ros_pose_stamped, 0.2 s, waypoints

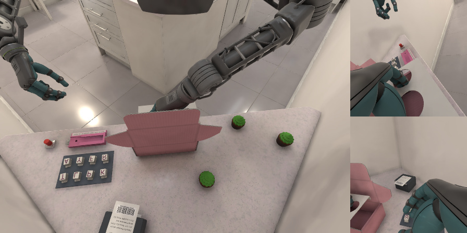R 501 -351 252, -9 61 -79, 99 14 0, 30, tips 15 24 124, 24 69 125, 7 69 125, -10 40 66. L 525 -6 146, -1 0 -100, -18 98 1, 83, tips 15 3 124, 24 -95 126, 6 -96 125, -10 -42 57. Base. Camera 870 33 666, -55 -2 -83, -4 100 0
right_pose: {position: {x: 0.5006, y: -0.3507, z: 0.2522}, orientation: {x: -0.618, y: -0.715, z: -0.215, w: 0.248}}
right_gripper: {position: 0.0299}
right_thumb: {thumb_x: 0.0153, thumb_y: 0.0245, thumb_z: 0.1243}
right_index: {index_x: 0.0236, index_y: 0.0695, index_z: 0.1255}
right_middle: {middle_x: 0.0066, middle_y: 0.0693, middle_z: 0.1252}
right_ring: {ring_x: -0.0099, ring_y: 0.0400, ring_z: 0.0657}
left_pose: {position: {x: 0.5245, y: -0.0060, z: 0.1456}, orientation: {x: 0.090, y: -0.996, z: -0.002, w: 0.006}}
left_gripper: {position: 0.0834}
left_thumb: {thumb_x: 0.0150, thumb_y: 0.0028, thumb_z: 0.1242}
left_index: {index_x: 0.0235, index_y: -0.0955, index_z: 0.1257}
left_middle: {middle_x: 0.0064, middle_y: -0.0956, middle_z: 0.1251}
left_ring: {ring_x: -0.0099, ring_y: -0.0420, ring_z: 0.0574}
base: {forward: 0.0000, left: 0.0000, turn_left: 0.000}

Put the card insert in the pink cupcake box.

right_gripper: {position: 0.0303}
right_thumb: {thumb_x: 0.0153, thumb_y: 0.0246, thumb_z: 0.1243}
right_middle: {middle_x: 0.0066, middle_y: 0.0701, middle_z: 0.1251}
right_ring: {ring_x: -0.0099, ring_y: 0.0401, ring_z: 0.0654}
left_pose: {position: {x: 0.5302, y: -0.0118, z: 0.1446}, orientation: {x: 0.070, y: -0.998, z: -0.003, w: 0.004}}
left_gripper: {position: 0.0683}
left_thumb: {thumb_x: 0.0153, thumb_y: -0.0034, thumb_z: 0.1252}
left_index: {index_x: 0.0237, index_y: -0.0914, index_z: 0.1257}
left_middle: {middle_x: 0.0067, middle_y: -0.0926, middle_z: 0.1252}
left_ring: {ring_x: -0.0099, ring_y: -0.0413, ring_z: 0.0582}
